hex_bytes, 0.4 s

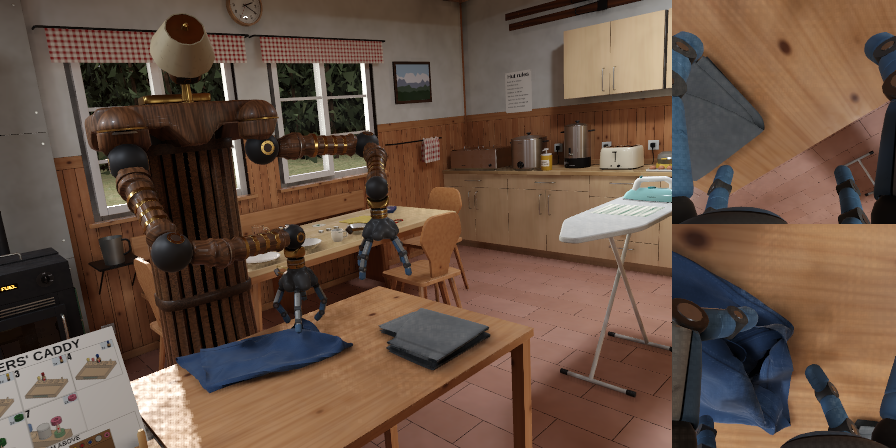R -177 623 1566, 0 100 0, 100 0 0, 80, tips 0 -50 179, 146 0 157, 0 50 179, -146 0 157. L 120 502 1670, 0 100 1, -70 0 72, 195, tips 0 110 179, 110 0 179, 0 -110 178, -110 0 178. Base. Camera 1481, -2 20 98, 100 10 0

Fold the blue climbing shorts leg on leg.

80F80494A8067FF825972800800800800800800800800800800800800800800800800800800000800800800800800800800800800800800800800800800
